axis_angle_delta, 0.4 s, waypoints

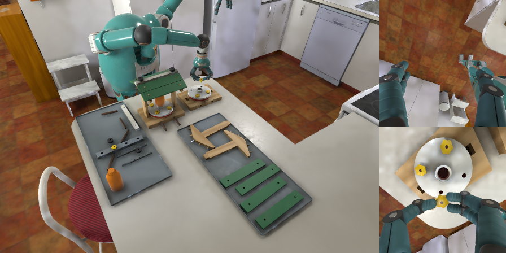R 510 67 98, 0 -1 -100, -82 -57 1, 17, tips 0 -20 130, 12 14 131, -12 15 131. L 337 518 340, 0 0 -100, 0 -100 0, 126, tips 0 75 145, 12 -74 147, -12 -74 147. Base. Camera 1228 -903 874, -46 56 -69, 77 64 0

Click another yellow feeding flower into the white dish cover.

right position: 0.1 0.7 -2.3; rotation: 0.23 -0.33 0.92 1.1; gripper: 0.2; thumb: 0.0 1.1 -0.6; index: 0.0 -1.1 -0.7; middle: 0.0 -1.2 -0.7
left position: 0.0 0.0 0.0
base: 0.0 0.0 0.0
